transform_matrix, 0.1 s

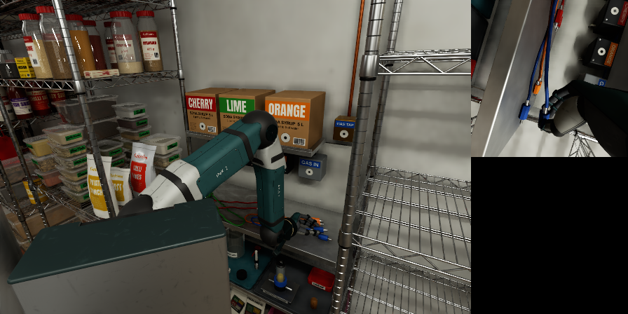R 288 -547 894, -20 -88 -43, 95 -29 15, 15, tips 15 32 124, 25 64 126, 6 59 125. Base. Camera -401 -64 1513, 90 -24 -37, -28 -96 -4
matrix: 0.252 0.947 -0.200 0.288 0.382 -0.287 -0.879 -0.547 -0.889 0.145 -0.434 0.894; gripper: 0.015; thumb: 0.015 0.032 0.124; index: 0.025 0.064 0.126; middle: 0.006 0.059 0.125
base: 0.000 0.000 0.000

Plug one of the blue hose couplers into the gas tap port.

matrix: 0.121 0.976 -0.180 0.304 0.308 -0.210 -0.928 -0.541 -0.944 0.057 -0.326 0.936; gripper: 0.000; thumb: 0.017 0.050 0.118; index: 0.023 0.054 0.123; middle: 0.006 0.052 0.122
base: 0.000 0.000 0.001
